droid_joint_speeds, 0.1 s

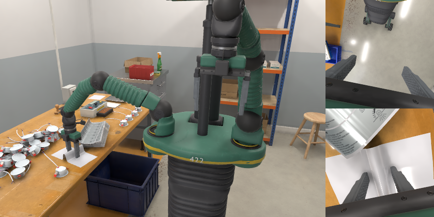R joints 82 59 -15 79 19 45 -88, 46 -719 14, 0 0 -100, 27 96 0, 53. L joints -15 19 4 47 -1 114 18, 444 74 522, 0 0 -100, 0 100 0, 110. Torso joints 593. Base. Camera 1111 93 762, -90 -24 -35, -26 96 1

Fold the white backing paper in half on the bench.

[-0.02, -0.14, -0.02, 0.06, -0.03, 0.08, 0.02, 0.51, 0.01, -0.01, 0.00, 0.01, 0.00, -0.01, -0.01, 0.00, 0.000, 0.000, 0.000, 0.00]
